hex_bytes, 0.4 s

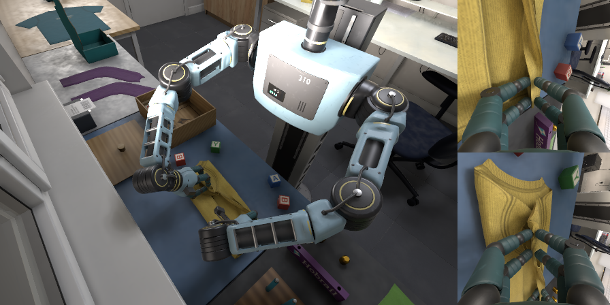R -58 669 409, 51 75 43, 57 -67 48, 3, tips 18 -9 130, 19 10 130, -19 9 131, -19 -9 130. L 111 685 273, 54 71 46, 54 -71 46, 3, tips 18 7 130, 19 -12 129, -19 -11 129, -19 8 130. Base. Camera 716, 3 78 63, 100 -4 0

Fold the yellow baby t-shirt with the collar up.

8007EA7B78E2804803C6A8007E88068008277F98008248098007D88068008127C088A80F80DC618008188038007DE80C8007F180380081E806800800800
